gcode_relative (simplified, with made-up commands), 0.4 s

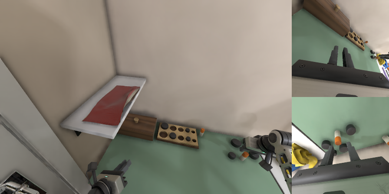R 434 -505 82, 35 -14 -93, 38 93 0, 38. L 370 86 92, 81 -45 -37, -24 -84 49, 15. Base. Head 0 34. Camera 128 0 614, 83 0 -56, 0 -100 0

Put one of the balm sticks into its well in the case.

T1 G91 G1 X-2.2 Y-3.1 Z-26.7
